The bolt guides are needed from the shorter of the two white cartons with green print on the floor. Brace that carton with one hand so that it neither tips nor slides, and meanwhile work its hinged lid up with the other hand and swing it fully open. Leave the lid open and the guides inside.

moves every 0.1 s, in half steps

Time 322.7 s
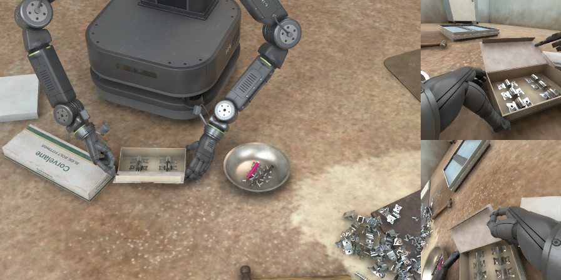C545 R435845574595530495478556420000t527566580i524591603m505534554r492532549l482532546e374764638 L480865589433574498497500600081t513515600i518400599m503406602r490408602l476410585e553788654

Lm500497498
hold
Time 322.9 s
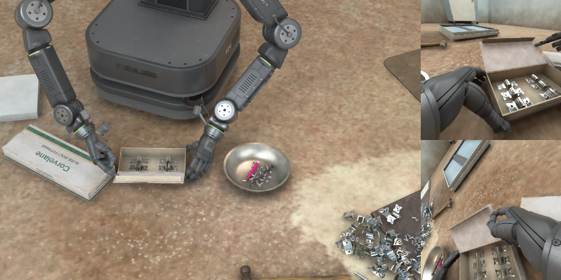C545 R435845574595530495478556420000t527566580i524591602m505534554r492532549l482532546e374764638 L480865589433574498497500600081t513516600i518400598m503404601r490407601l477409584e552788654

Lt500502499i500501500m500498499r500495497l500496497
Lt499503499r500494496l500495496
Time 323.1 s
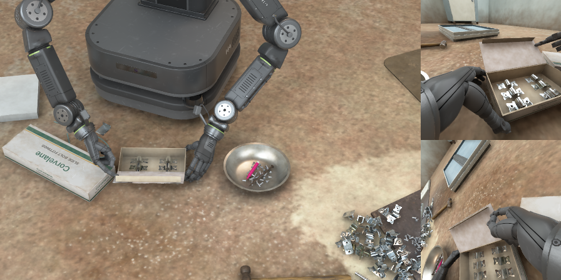C545 R435845574595530495478556420000t527566580i524592602m505534554r492532549l482532546e374764638 L480865589433574498497500600081t513517599i518399597m503403600r490405600l476408583e553788654

Lt500501500i500503502m500499501r500496497l500497497
R497494505i500502499 L506498501t500501500m500500501l500499499
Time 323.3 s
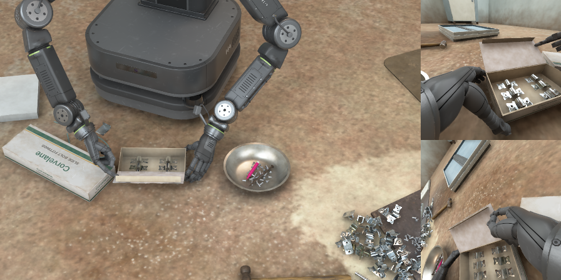C545 R435845574595530495478556420000t527566580i524592602m505534554r492532549l482532546e374764638 L480865589433574498497500600081t512519599i518400598m503402600r489401597l477405580e553788654

R489486508 L514496500496502499500t500497501m500501501r500503502l500503502
R474474517 L520492501488512498500t500495502i500506503m500505503r500505503l500504503
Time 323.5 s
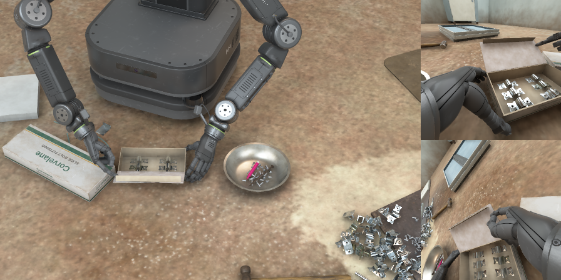C545 R434844575595530495478556420000t527566580i524593601m505534554r492532549l482532546e373763639 L481865589433574498497500600081t513519599i518402599m503402601r489402597l477405580e553788654

R460462525i500499500 L525486502477526496500t500492504i500509505m500508504r500507504l500505504
R443448536 L523480504464546494500t500495503i500505503m501500500
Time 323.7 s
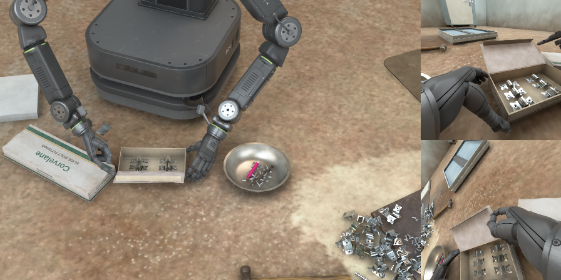C545 R432842576595530495478556420000t527566580i524593601m505534554r492532549l482532546e369761640 L483864589433575498502505600081t512515601i518406601m503406603r490406600l477408583e553789657

R432438544i500499501 L517476505452560492500t500497501i500502501m500500499r500504502l500503503e469522554
R430428552 L514472508441572490500t500491502i500505502m500503501r500505501l500504503e466524538
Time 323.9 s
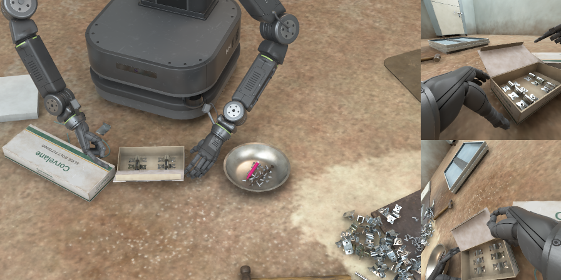C545 R428839578595530495478556421000t527566580i524592601m505534554r492532549l482532546e362758643 L484863589434575499513513598081t512512602i517408603m504406603r490408601l477410584e551790661

R431420558 L510470510435578489500t500493501r500505501l500504503e472518515
R436418564 L504468511433582489500t500492502i500505502m500505502
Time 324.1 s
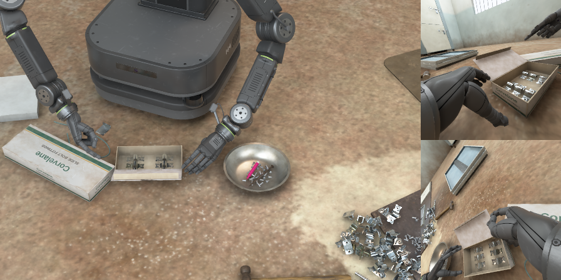C545 R421832584595530495477556421000t527566580i524593602m505534554r492532549l482532546e355753647 L485860590437578500537531588081t512506603i517411604m503409604r490412602l477413586e548792664

R442420563 L500468512436584491500t500506499i500499500m500500501r500503500
R452434553 L498468512438586490500t500502501i500503501m500504501r500507500l500504502
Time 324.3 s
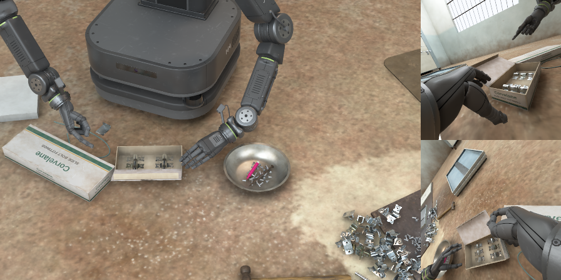C545 R416825588595531494477556421000t527566580i524593602m505534554r492532549l482532546e348748652 L485858591439579499556544570081t512505604i517412605m503410605r490414602l477414587e547792662

R464450541 L496470515437586488500t500497501i500509501m500510501r500512500l500506503
R480468524 L494472515439588488500t500492501i500510501m500511501r500512500
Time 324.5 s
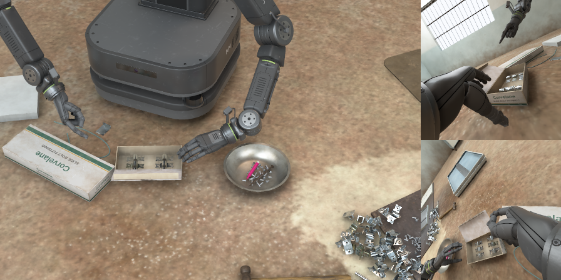C545 R413822591595530494477556420000t527566580i524592602m505534554r492532549l482532546e344744656 L485856591441581499568550554081t512508604i517414605m503412605r490418602l477416588e547792659

R490484514 L489476516441588486500t500491500i500511500m500512500r500512500l500505502e513486433
L479480518444590483500t500490500i500510500m500511500r500512500l500509502
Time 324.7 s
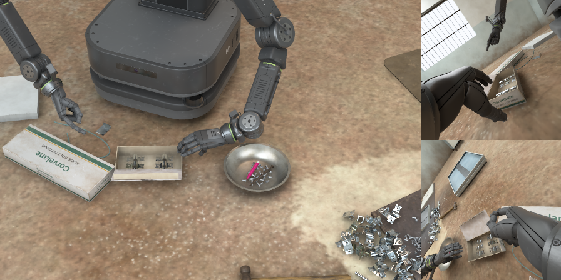C545 R412819593595530495478556420000t527566580i524592602m505534554r492532549l482532546e343742657 L485854593444583499581555521066t512501605i517423606m503421606r490428602l477420590e548791654

L467484520448592480500t500489500i500510500m500512500r500512500l500509502
L459488519450594478500t500488500i500511500m500512500r500511500l500512501
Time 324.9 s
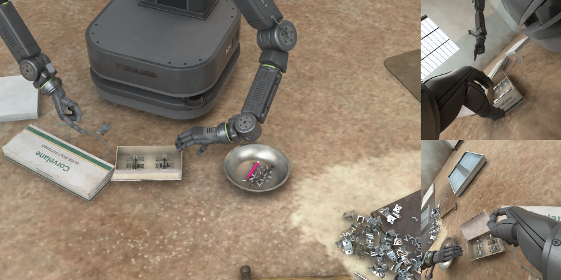C545 R411819594595530495478556420000t527566580i524592602m505534554r492532549l482532546e343741657 L482852595448586500585552492053t512494605i517430606m503429606r490435602l477427591e549790649

R500498500 L452492518454594477500t500490500i500511500m500512500r500505500l500513500
L448496517454594477500t500490500i500505500m500506500r500503500e480482406
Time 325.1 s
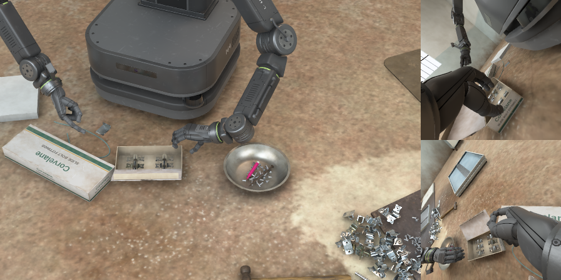C545 R411819594595530495478557420000t527566580i524592602m505534554r492532549l482532546e343741657 L479852596453588500583544464039t512488605i517437606m503436606r490441602l477435592e548790643

L446498517456596479500t500491500i500506500m500506500l500504500e478470392
L448502517456596481500t500498499i500504499m500502499l500502500e472460381
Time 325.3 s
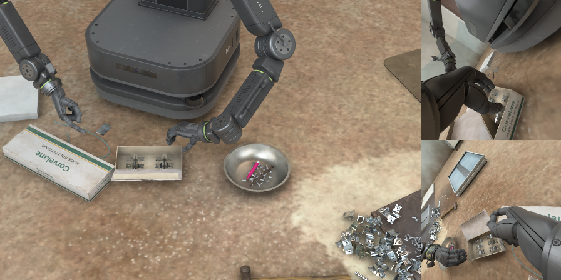C545 R411819594595530495478557420000t527566580i524592602m505534554r492532549l482532546e343741657 L475852597459591501572533440030t512482605i517439606m503440606r490441602l477439592e546788635

L452506514459598485500t501494499i500508499m500505499e459456379
L456510514461598486500t500499500i500501500m500501500e446458385
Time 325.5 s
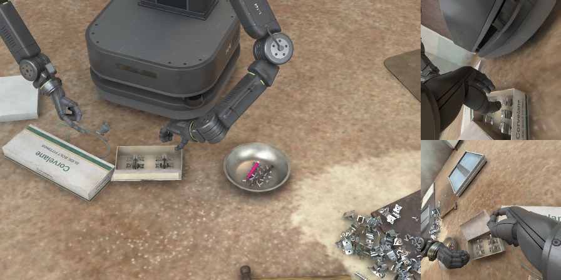C545 R411819594595530495478557420000t527566580i524592602m505534554r492532549l482532546e343741657 L470852599463593500555522419026t513481604i517443605m504442605r490442602l477440592e543785626

L457514511463594488500t500495500i500502500m500501500e434462396
L463520508470582491500t500500501i500498500e430470412
